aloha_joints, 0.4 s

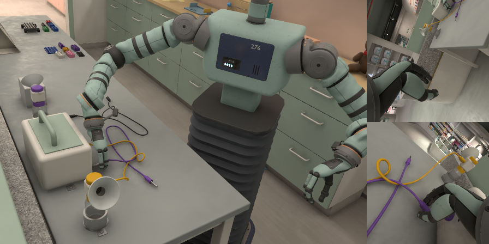R joints 27 60 -35 92 97 -57 -11, 473 -296 19, -5 5 -100, 71 70 0, 24, tips 13 21 104, 17 58 106, 4 58 105. L joints 2 54 8 121 86 -74 -8, 432 339 151, 33 8 -94, -67 72 -17, 26, tips 13 -20 104, 18 -58 105, 3 -59 105. Torso joints 315. Base. Camera 1175 250 708, -80 -32 -51, -43 90 11
[0.044, 0.939, 0.134, 2.113, 1.501, -1.296, -0.136, 0.32, 0.013, -0.020, 0.104, 0.018, -0.058, 0.105, 0.003, -0.059, 0.105, 0.471, 1.043, -0.605, 1.597, 1.701, -0.998, -0.184, 0.30, 0.013, 0.021, 0.104, 0.017, 0.058, 0.106, 0.004, 0.058, 0.105, 0.315, 0.000, 0.000, 0.000]

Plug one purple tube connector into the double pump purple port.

[0.043, 0.939, 0.134, 2.113, 1.501, -1.296, -0.135, 0.32, 0.012, -0.020, 0.104, 0.017, -0.058, 0.105, 0.004, -0.059, 0.105, 0.468, 1.036, -0.607, 1.589, 1.696, -0.993, -0.194, 0.30, 0.013, 0.021, 0.104, 0.018, 0.058, 0.105, 0.004, 0.058, 0.105, 0.315, 0.000, 0.000, 0.001]
